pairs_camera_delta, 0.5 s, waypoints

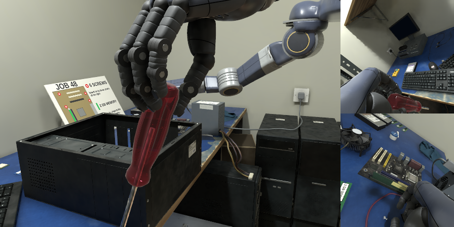R -53 77 1270, -11 95 29, 39 -23 89, 8, tips 18 31 106, 18 63 108, 7 43 74, -10 40 66, -22 39 60. L -9 -14 271, -23 97 11, 91 18 38, 23, tips 14 -29 124, 19 -67 124, 4 -67 125, -13 -62 121, -28 -65 109. Base. Camera 411, -2 -97 -24

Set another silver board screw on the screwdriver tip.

R: position x=-5 y=+39 z=+11 rotation rx=+0.0 ry=+1.3 rz=+0.2 grip=+1 thumb thumb_x=+0 thumb_y=+0 thumb_z=+0 index index_x=-1 index_y=+0 index_z=+0 middle middle_x=-1 middle_y=+0 middle_z=+0 ring ring_x=+0 ring_y=+0 ring_z=-1 little little_x=+0 little_y=+0 little_z=+0 | L: position x=+0 y=+0 z=+0 grip=-15 thumb thumb_x=+5 thumb_y=-38 thumb_z=-18 index index_x=+0 index_y=+23 index_z=-9 middle middle_x=+1 middle_y=+15 middle_z=-6 ring ring_x=+0 ring_y=+0 ring_z=+0 little little_x=+0 little_y=-1 little_z=+0 | base forward=+0 left=+0 turn_left=+0.0
